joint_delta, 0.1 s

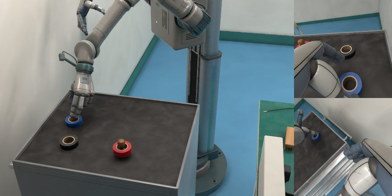R joints 142 45 59 113 119 55 -112, 457 25 246, -33 76 -57, 85 -2 -52, 93, tips 15 -10 122, 21 103 119, 4 105 123, -13 105 119, -28 101 98. L joints 137 -4 -9 87 -43 -36 139, 669 337 69, 41 -5 -91, -14 -99 -1, 78, tips 15 -1 122, 24 -94 122, 6 -94 123, -8 -31 78, -18 -32 70. Torso joints 678. Camera 903 1528 873, -34 -76 -55, -90 43 -3

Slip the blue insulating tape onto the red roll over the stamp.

R500500500500500501499500 L503513511500482490514501t500500501i500500500m500500500r500501499l500499501
